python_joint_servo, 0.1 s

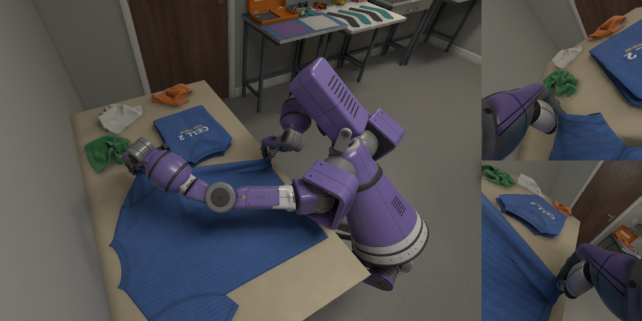R joints 150 0 -92 122 -98 108 -41, 392 72 862, 5 -2 -100, 94 -35 6, 0, tips 14 45 121, 19 59 125, 5 58 124, -12 54 122. L joints 124 48 -51 43 71 -73 -16, 703 472 888, 4 0 -100, -100 7 -4, 0, tips 8 -60 115, 21 -42 120, 6 -65 129, -13 -50 121. Torso joints 224. Base. Camera -39 762 1697, 44 -53 -73, -76 -65 2
right.servo_j([2.626, -0.006, -1.607, 2.128, -1.711, 1.886, -0.719])
right.gripper.move(0.000)
right.move_thumb(0.014, 0.045, 0.121)
right.move_index(0.019, 0.059, 0.125)
right.move_middle(0.005, 0.058, 0.124)
right.move_ring(-0.012, 0.054, 0.122)
left.servo_j([2.159, 0.845, -0.897, 0.753, 1.235, -1.269, -0.271])
left.gripper.move(0.000)
left.move_thumb(0.008, -0.060, 0.115)
left.move_index(0.021, -0.042, 0.120)
left.move_middle(0.006, -0.065, 0.129)
left.move_ring(-0.013, -0.050, 0.121)
torso.move(0.224)
base.move(0.000, 0.000, 0.000)

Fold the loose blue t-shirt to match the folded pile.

right.servo_j([2.626, -0.005, -1.606, 2.135, -1.708, 1.888, -0.713])
right.move_thumb(0.020, 0.072, 0.106)
right.move_index(0.020, 0.038, 0.116)
right.move_middle(0.005, 0.049, 0.120)
right.move_ring(-0.012, 0.055, 0.122)
left.servo_j([2.173, 0.853, -0.896, 0.777, 1.227, -1.279, -0.257])
left.move_thumb(0.018, -0.072, 0.106)
left.move_index(0.019, -0.035, 0.116)
left.move_middle(0.005, -0.043, 0.119)
